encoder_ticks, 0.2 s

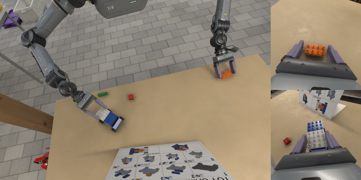R joints 51 63 -69 96 -24 6 -116, 606 -248 110, 57 62 -54, 74 -68 1, 63. L joints 43 85 -90 102 11 -22 -90, 504 520 24, 80 9 -59, 11 -99 0, 82. Torso joints 336. Camera 899 2 785, -49 -5 -87, 17 97 -15
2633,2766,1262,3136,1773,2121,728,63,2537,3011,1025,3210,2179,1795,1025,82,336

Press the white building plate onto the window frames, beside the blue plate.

2630,2763,1254,3133,1765,2113,725,53,2536,3016,1024,3215,2180,1795,1024,82,335
